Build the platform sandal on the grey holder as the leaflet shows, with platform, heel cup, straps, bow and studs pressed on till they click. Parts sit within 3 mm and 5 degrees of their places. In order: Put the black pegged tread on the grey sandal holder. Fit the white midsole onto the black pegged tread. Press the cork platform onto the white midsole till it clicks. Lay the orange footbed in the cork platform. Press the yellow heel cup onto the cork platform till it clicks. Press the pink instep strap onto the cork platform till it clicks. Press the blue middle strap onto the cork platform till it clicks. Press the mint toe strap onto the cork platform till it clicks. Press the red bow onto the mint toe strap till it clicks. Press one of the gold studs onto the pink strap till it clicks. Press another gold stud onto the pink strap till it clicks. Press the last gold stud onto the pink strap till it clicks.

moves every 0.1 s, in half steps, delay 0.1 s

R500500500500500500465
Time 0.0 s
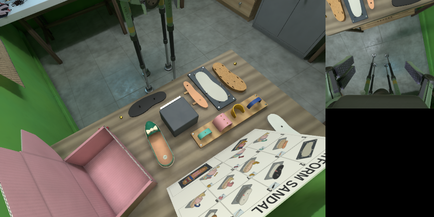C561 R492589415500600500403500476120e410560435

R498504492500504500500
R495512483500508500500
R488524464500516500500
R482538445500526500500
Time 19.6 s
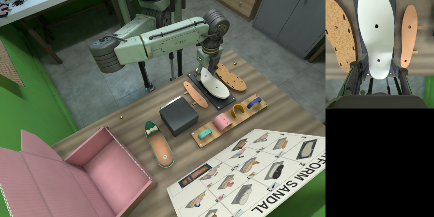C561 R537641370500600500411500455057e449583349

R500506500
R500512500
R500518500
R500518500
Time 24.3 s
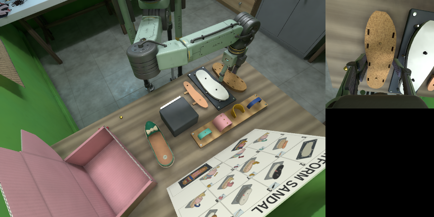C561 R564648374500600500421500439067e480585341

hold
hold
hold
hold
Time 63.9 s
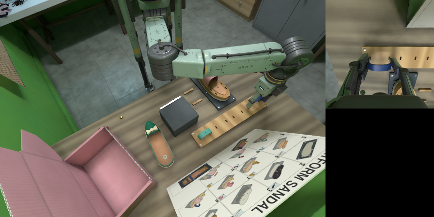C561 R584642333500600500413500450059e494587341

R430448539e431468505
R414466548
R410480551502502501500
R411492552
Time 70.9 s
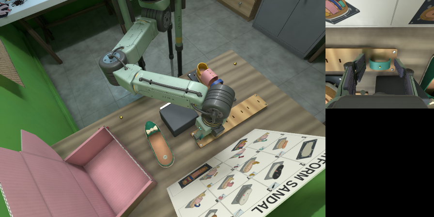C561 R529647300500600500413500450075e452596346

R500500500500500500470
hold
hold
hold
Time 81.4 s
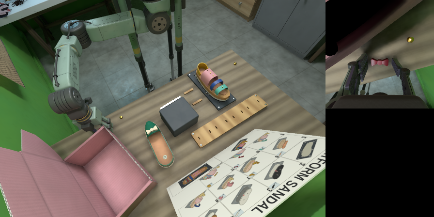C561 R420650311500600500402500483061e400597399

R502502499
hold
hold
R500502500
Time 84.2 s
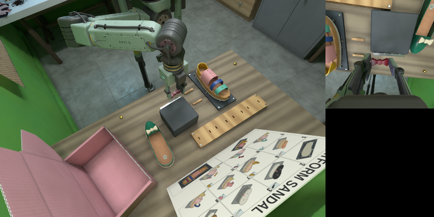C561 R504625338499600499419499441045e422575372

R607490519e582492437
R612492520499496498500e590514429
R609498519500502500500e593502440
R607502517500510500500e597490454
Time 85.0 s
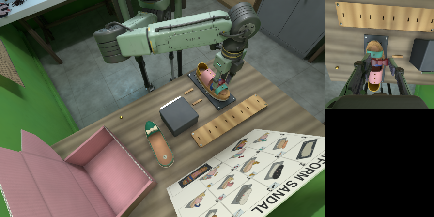C561 R549626346499600500415500447045e460574348

R504520501
hold
hold
hold
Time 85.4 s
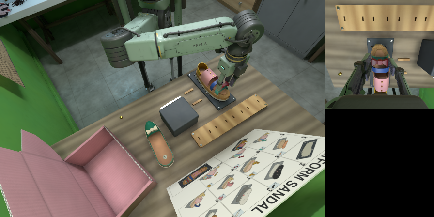C561 R552630347500600500413500450045e462576347

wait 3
R498502501500502500500
hold
R498504501
R499504498
R499506498
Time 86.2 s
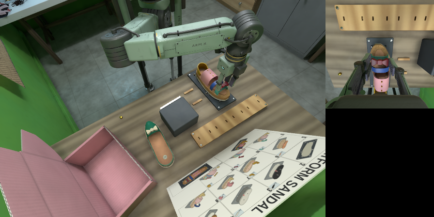C561 R552631347500600500413500451045e462576347

R500510500
R500514500
R500516500
R500520500
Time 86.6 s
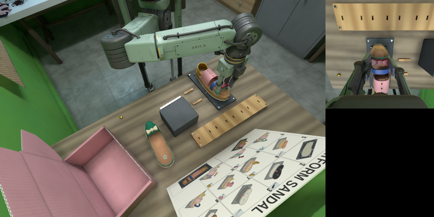C561 R552632347500600500413500451045e462577347

R499524498
hold
R499522498
R499512498
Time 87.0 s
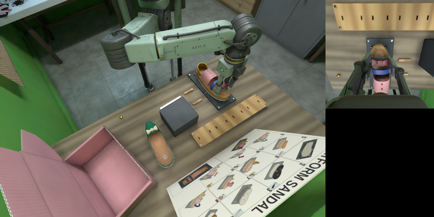C561 R552633347500600500413500451045e462578346

R499504498
R500502500
hold
hold
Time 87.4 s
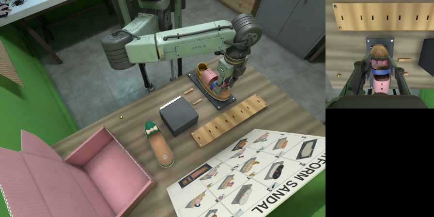C561 R552633347500600500413500451045e462578346

R499500498500500500510
hold
hold
hold
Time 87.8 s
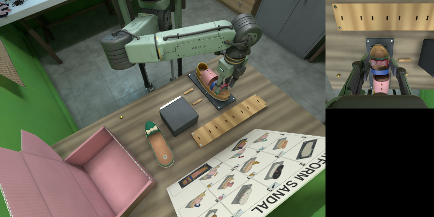C561 R552633347500600500413500451054e462578346

hold
hold
R501486502
R504472505e504482505
R516466529e520472505
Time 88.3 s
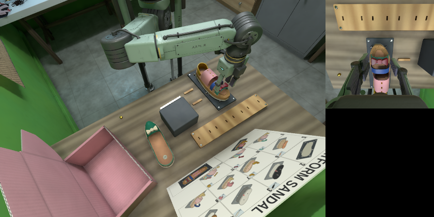C561 R552631347500600500413500451055e462577347

R532472555501500502475e538472502
R545498579e554486493
R553520591e567518481
R556530594e575528479
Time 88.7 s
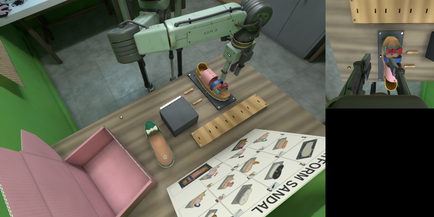C561 R559628360499600500413499451043e469572347

R555530592e580512490
R556530594499498498500
R556532594
R552534587
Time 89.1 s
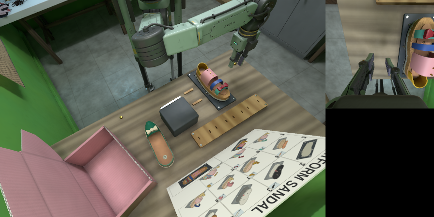C561 R571634380500600499413499450030e486575344

R544538575
R528538548e550506507
R512532520
R503520503
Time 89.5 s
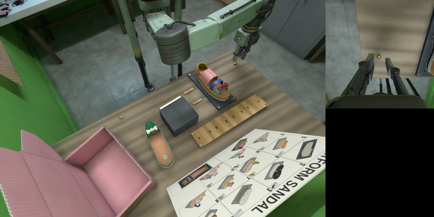C561 R579642394500600499413499450030e503576346

hold
hold
hold
hold
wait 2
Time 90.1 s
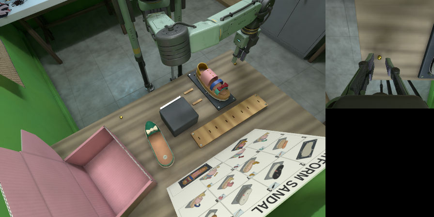C561 R579644394500600500413500450030e503577346

R498510501
R499520502
R500526500
R500526500
R500522500
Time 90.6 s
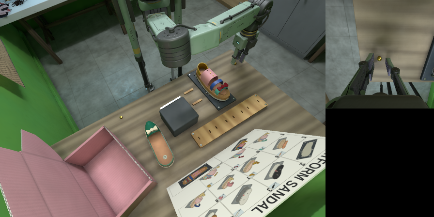C561 R579647394500600500413500450030e503579345

R500512500
R500506500
hold
hold
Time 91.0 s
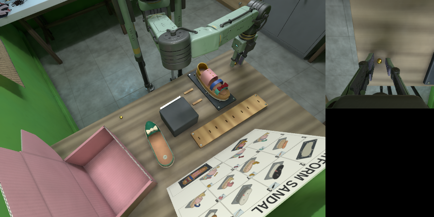C561 R579650394500600500413500450030e504580345

R500500500500500500470
hold
hold
hold
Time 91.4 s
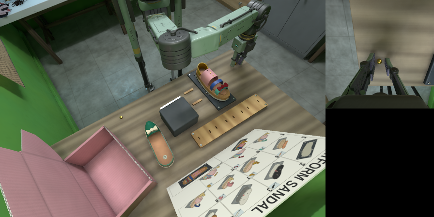C561 R579650394500600500413500450022e504580345

hold
hold
hold
hold
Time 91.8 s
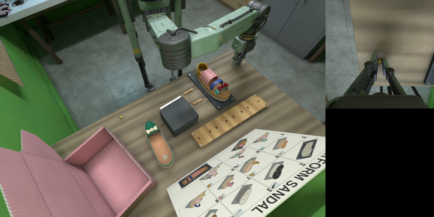C561 R579650394500600500413500450010e504580345

hold
hold
hold
hold
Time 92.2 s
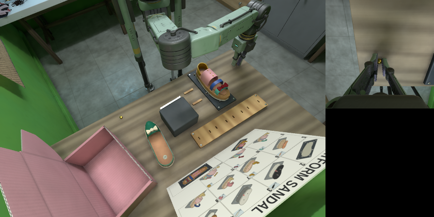C561 R579650394500600500413500450010e504580345

R499486498
R495470495
R479452483e467476501
R460442470e442470500
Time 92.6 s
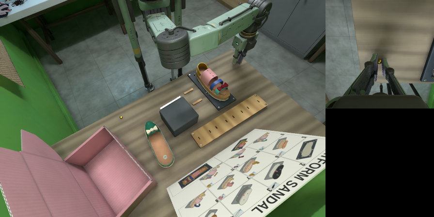C561 R578646393500600500413500450010e503579345

R441442454
R428450444
R422454437
R420454438
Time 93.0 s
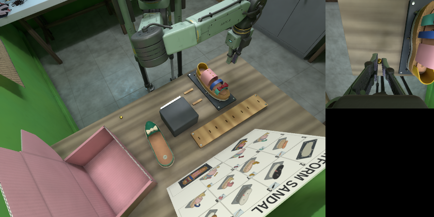C561 R565634383501600500413501450010e486575344

R420454438e398498515
R420456440e405500519
R425462440e414506520
R433472446e424510519
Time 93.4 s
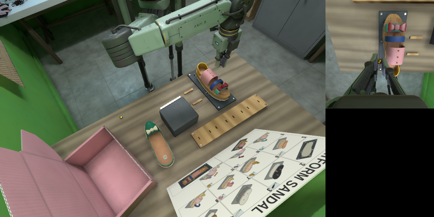C561 R548625370501600500413501450010e464576347

R457496465
R479516483
R495518495
hold
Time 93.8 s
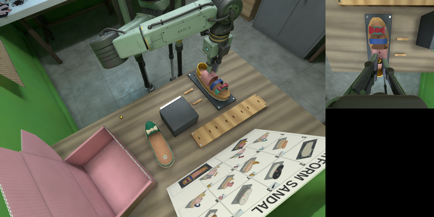C561 R540624363500600500413500450010e452578349

hold
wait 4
R500506500
R502512499
R502512499
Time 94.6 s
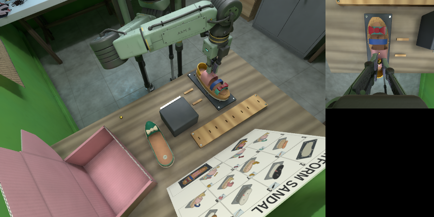C561 R540625363500600500413500450010e452579349

R500512500
R500514500
R500514500
R500518500
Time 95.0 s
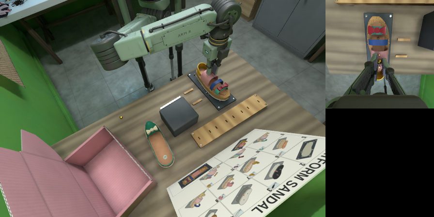C561 R541627363500600499413500450010e452580349

R500522500
R500522500
hold
R500512500
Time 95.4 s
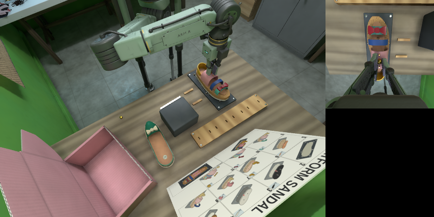C561 R541628363500600499413500450010e452580349

R500504500
R500502500
hold
hold
R500502500500500500510
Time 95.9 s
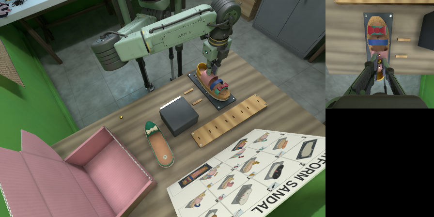C561 R541628363500600499413500450010e453580349

R500502500500500500508
R500500500
hold
hold
